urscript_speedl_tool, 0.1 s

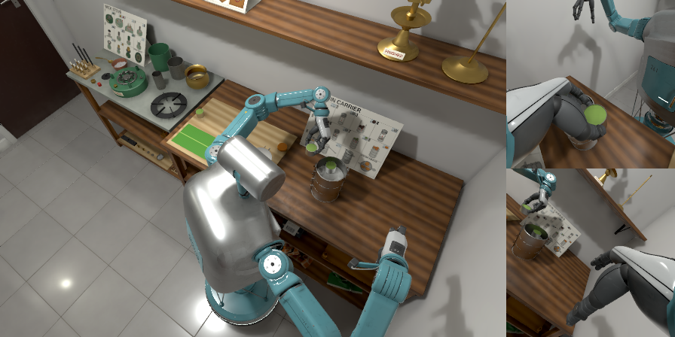R 348 879 300, 15 97 21, 54 -26 80, 96, tips 15 -12 123, 21 106 124, 4 106 125. L 203 1029 793, -44 85 -29, -56 -1 83, 27, tips 15 -17 124, 15 -74 125, 6 -45 64. Base. Camera 1296, -4 83 56, 100 5 0

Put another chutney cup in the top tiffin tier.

speedl(in_tool([0.000, 0.000, 0.000, 0.00, 0.00, 0.00]), a=5) # right
rq_move(0) # right
set_thumb([0.000, 0.000, 0.000]) # right
set_index([0.000, 0.000, 0.000]) # right
set_middle([0.000, 0.000, 0.000]) # right
speedl(in_tool([-0.046, -0.228, 0.010, -0.20, -0.01, 0.27]), a=5) # left
rq_move(224) # left
set_thumb([0.000, 0.000, 0.000]) # left
set_index([0.000, 0.000, 0.000]) # left
set_middle([0.000, 0.000, 0.000]) # left
set_base([0.000, 0.000, 0.00])
